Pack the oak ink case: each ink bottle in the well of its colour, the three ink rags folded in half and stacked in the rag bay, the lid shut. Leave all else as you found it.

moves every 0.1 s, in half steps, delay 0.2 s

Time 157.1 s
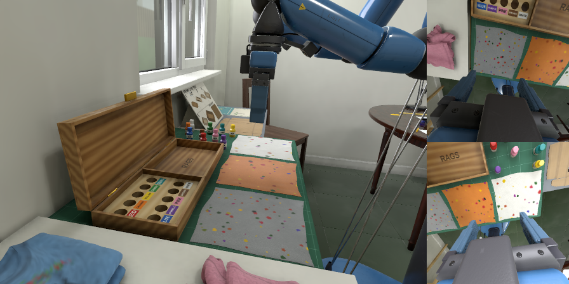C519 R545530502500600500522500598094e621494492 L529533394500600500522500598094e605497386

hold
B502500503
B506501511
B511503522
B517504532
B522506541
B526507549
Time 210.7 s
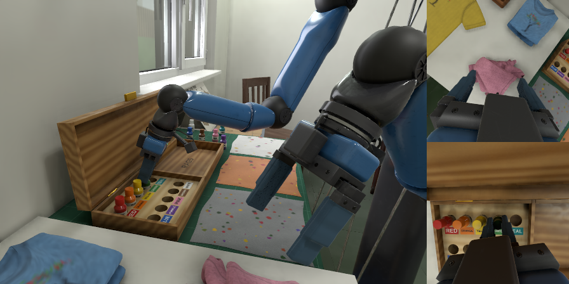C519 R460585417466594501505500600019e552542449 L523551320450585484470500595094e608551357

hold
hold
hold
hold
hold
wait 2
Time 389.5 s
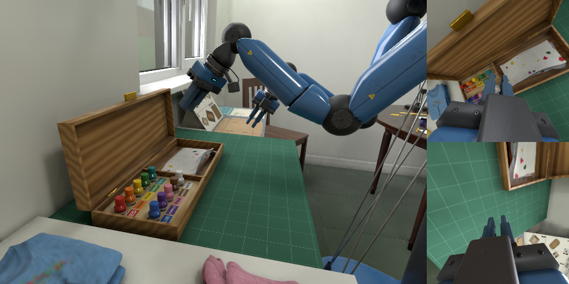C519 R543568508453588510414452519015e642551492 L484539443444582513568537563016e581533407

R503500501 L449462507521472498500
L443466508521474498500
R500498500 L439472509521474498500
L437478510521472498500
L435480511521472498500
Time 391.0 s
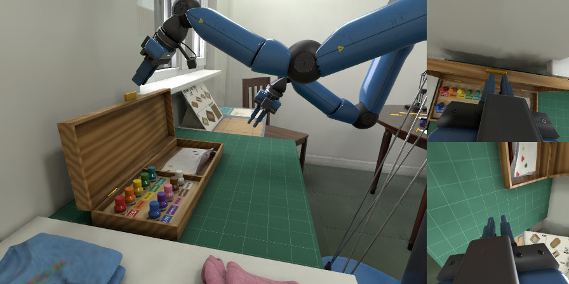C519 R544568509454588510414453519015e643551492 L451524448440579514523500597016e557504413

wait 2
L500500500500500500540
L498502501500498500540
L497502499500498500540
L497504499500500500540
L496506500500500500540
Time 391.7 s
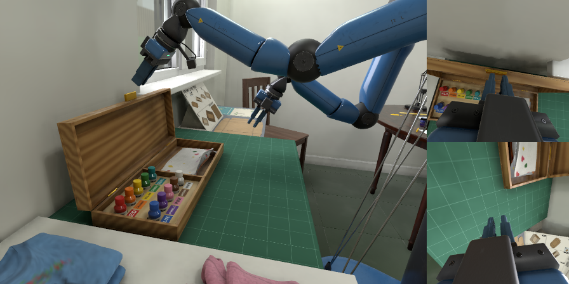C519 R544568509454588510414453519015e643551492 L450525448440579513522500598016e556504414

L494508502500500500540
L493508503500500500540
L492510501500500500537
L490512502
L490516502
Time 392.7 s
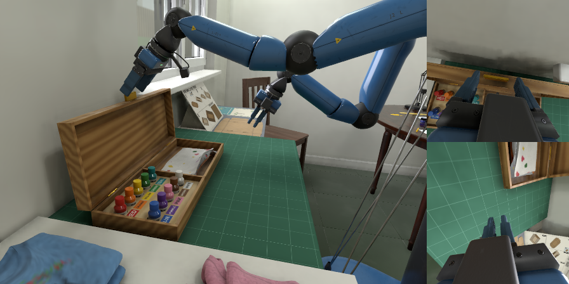C519 R544568509454588510414453519015e643551492 L445531449440579513522500598078e554499414

L493510503
L494506500
L496504500
hold
hold
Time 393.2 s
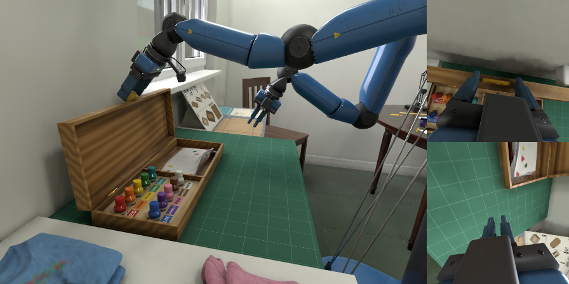C519 R544568509454588510414453519015e643551492 L443534450440579513522500598078e553496414

hold
L501500497500500500497
L500500496
hold
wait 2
L500498500500500500497
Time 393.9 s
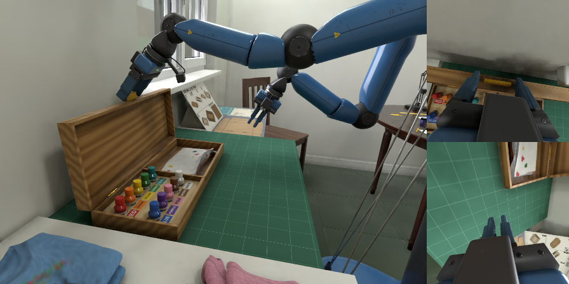C519 R544568509454588510414453519015e643551492 L443534449440579513522500598078e553496414

hold
L500498500500500500497
hold
L502500499500500500497
hold
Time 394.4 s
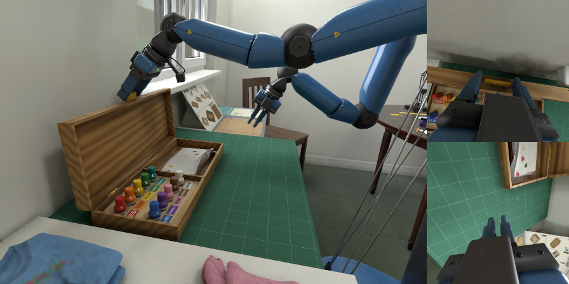C519 R544568509454588510414453519015e643551492 L443534449440579513522500598069e553496414

L500500500500500500497
hold
L500498500500500500497
hold
L502498499500500500497
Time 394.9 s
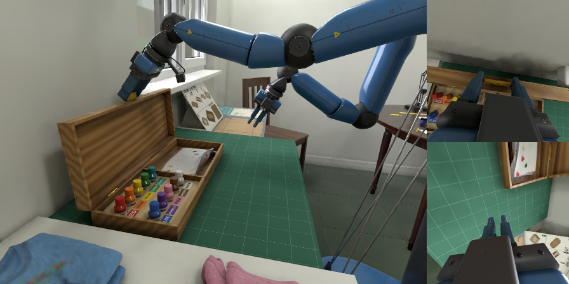C519 R544568509454588510414453519015e643551492 L443534449440579513522500598063e553496414

hold
hold
hold
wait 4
L507498497
L514496497
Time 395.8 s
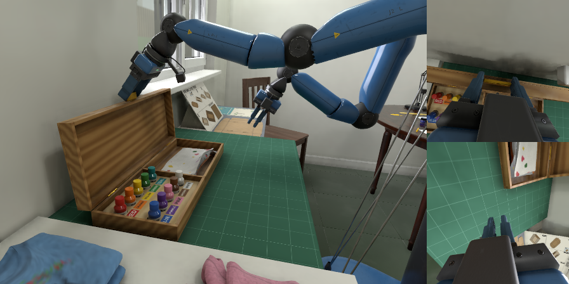C519 R544568509454588510414453519015e643551492 L443534449440579513522500598060e553496414

L521496494
L528496493
L538496492
L546496490
L549498489
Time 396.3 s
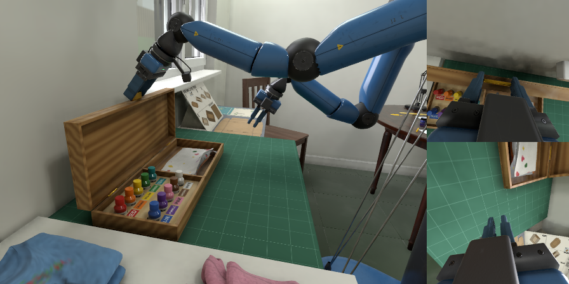C519 R544568509454588510414453519015e643551492 L448534448440579513521500598060e556503413

L553500488
L557504486
L558508488
L558512488
L557516486500502500500
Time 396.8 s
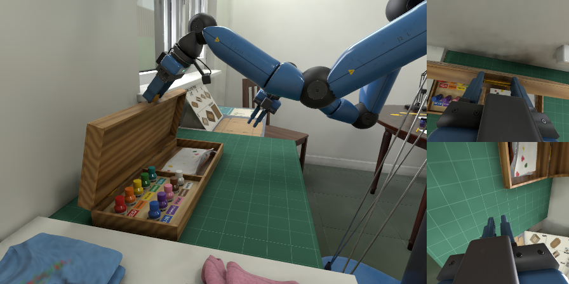C519 R544568509454588510414453519015e643551492 L462534445440579513521500598060e565518411

L555518487501502502500
L553522488501500504500
L551524488503500507500
L549528489504500511500
L546530490504500511500
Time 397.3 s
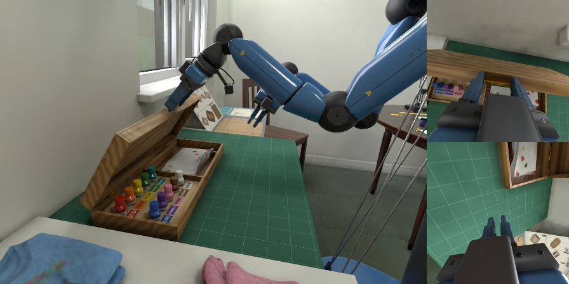C519 R544568509454588510414453519015e643551492 L478539441438577514522500598060e578531407

L541530490502500510500
L536528492502500510500
L531526492504500509500
L526524494503500507500
L519518494500500506500
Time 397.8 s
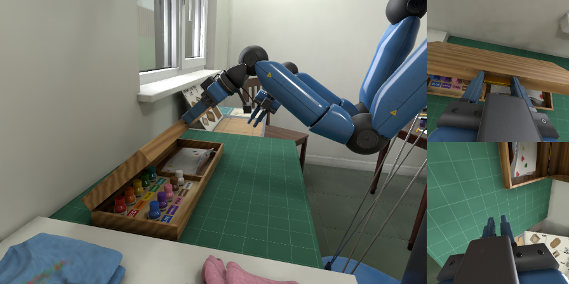C519 R544568509454588510414453519015e643551492 L489547439430570515522500598060e594542402

L514512497
L507508497501500502500
L504502499
hold
hold
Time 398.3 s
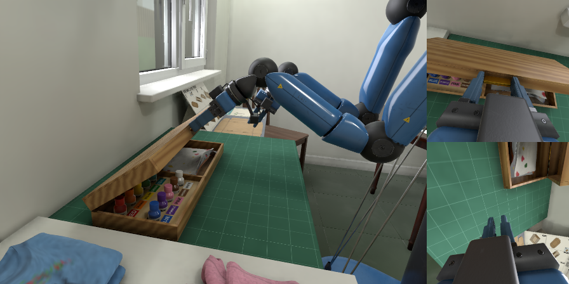C519 R544568509454588510414453519015e643551492 L493551438427566516521500598060e602546399

L506504498501502502500
L509510496501502504500
L516518496502500506500
L519524494501500508500
L524532495501500508500
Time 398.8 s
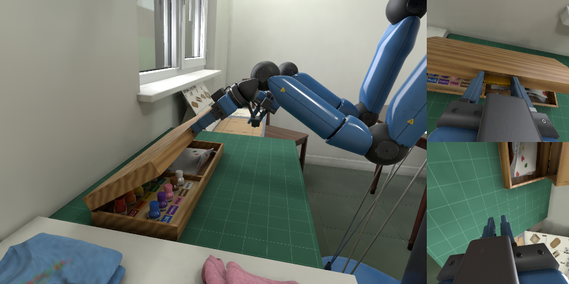C519 R544568509454588510414453519015e643551492 L494553438426565517522500598060e604547398

L526536494502500510500
L524540495502500510500
L522540496502502510500
L519540494502502510500
R500500500 L517538495502500510500
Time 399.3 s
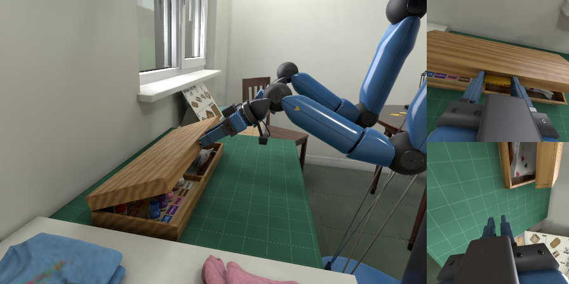C519 R544568509454588510414453519015e643551492 L500563436420558517521500598060e615550393

L516536496501500508500
L512532497501502508500
L510528498502502506500
L507524497502500506500
L506520498
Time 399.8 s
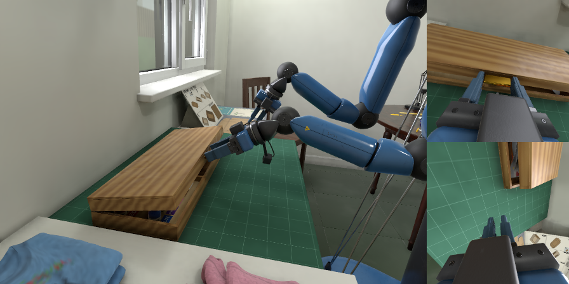C519 R544568509454588510414453519015e643551492 L504573436416550519522500598060e624552389

L506518498500502504500
L506516498
L504514499501500502500
L504510499501500502500
L504508499
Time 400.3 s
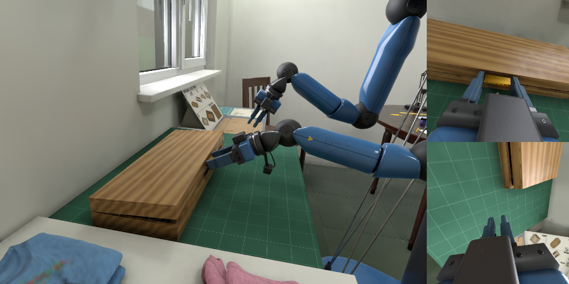C519 R544569509454588510414453519015e643551492 L505578435414547519522500598060e627552387

L504508499501500502500
L504508499
L502506499501502502500
L502506499
L502506499
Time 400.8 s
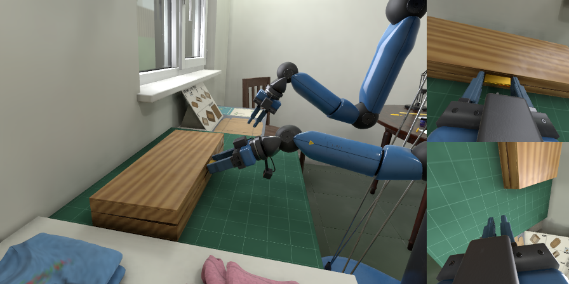C519 R544568509454588510414453519015e643551492 L506581435413545519522500598060e628552387

L502504499500500500500
L502502499
hold
hold
L502500499500500500520
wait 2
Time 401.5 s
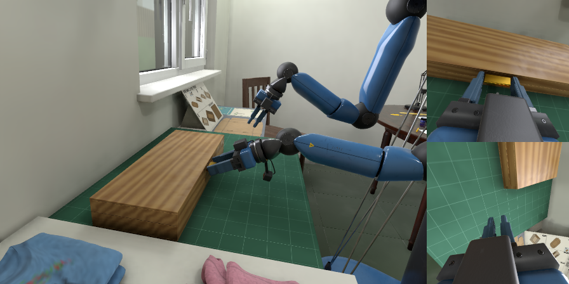C519 R544568509454588510414453519015e643551492 L506582435412544520522500598060e628552387

hold
hold
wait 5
L498500501
hold
hold
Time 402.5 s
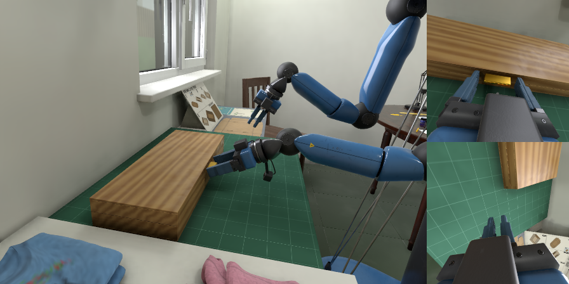C519 R544568509454588510414453519015e643551492 L506582435412544520522500598080e628552387

hold
R500500500499500498540 L510494498500500500514
R500500500499500498540 L522488496
R500498500500500500540 L531484492
R502498499500500500540 L537478490499500498500
R502500499500500500540 L542470487497500493500
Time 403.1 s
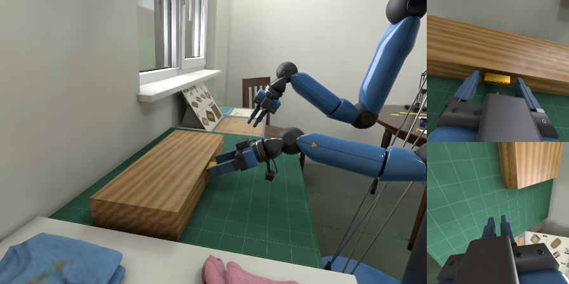C519 R544569509454588510414453519016e642551492 L508581435412544520522500598080e630552386

R500500500500500500540 L542462486497500486500
R500500500500500500534 L538458483496500480500
L536458482496502478500
L532460483494502481500
L526466485495500483500
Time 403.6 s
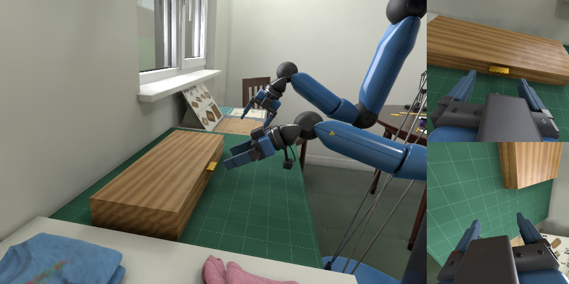C519 R544568509454588510414453519088e642551492 L519572431417553519522500598094e637552382

L520472490497500486500
L514478492497500488500
L510486494499500492500
L507492495
L503496497499500498500
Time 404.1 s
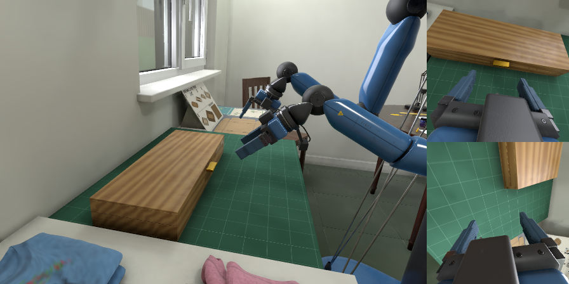C519 R544568509454588510414453519094e642551492 L526564428426565517523500597094e636552383

L502496499499500498500
hold
L500500500
hold
hold
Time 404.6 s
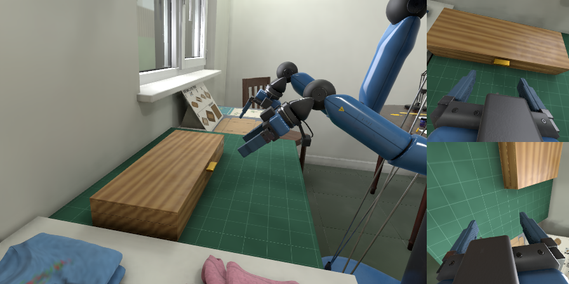C519 R544568509454588510414453519094e642551492 L527562427428567517523500597094e636552383

hold
hold
hold
hold
hold
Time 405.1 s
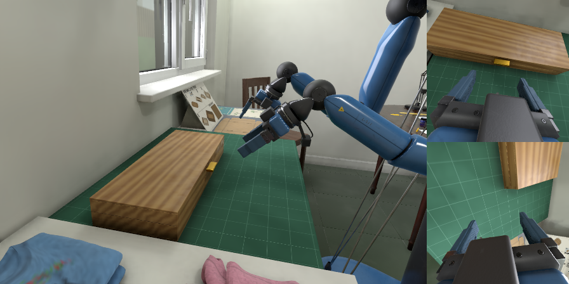C519 R544568509454588510414453519094e642551492 L527563427428567517523500597094e636552383

hold
hold
hold
hold
hold
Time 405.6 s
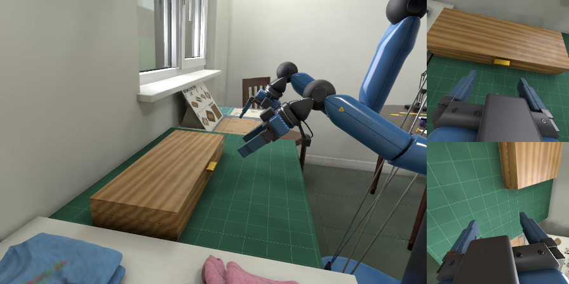C519 R544568509454588510414453519094e642551492 L527563427428567517523500597094e636552383

done
